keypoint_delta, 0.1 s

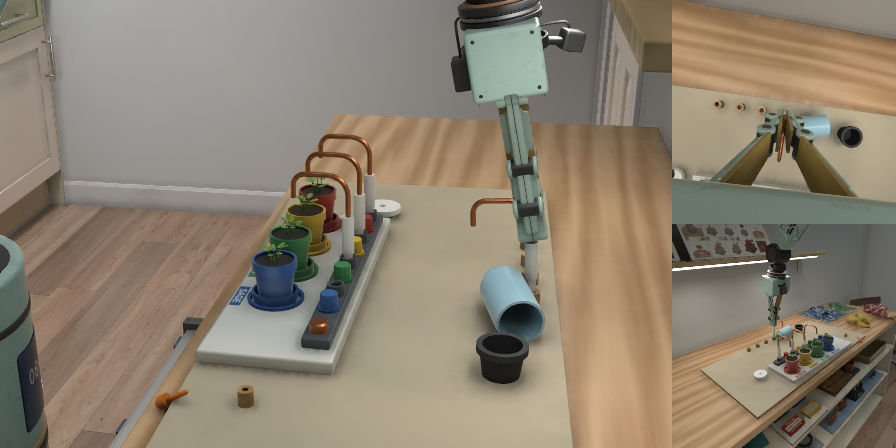R 227 433 1089, 20 98 -3, -16 0 -99, 5. Base. Camera 1412, 0 37 93, 100 1 0

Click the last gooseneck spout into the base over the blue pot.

R496466500499500496501500504 B500500500
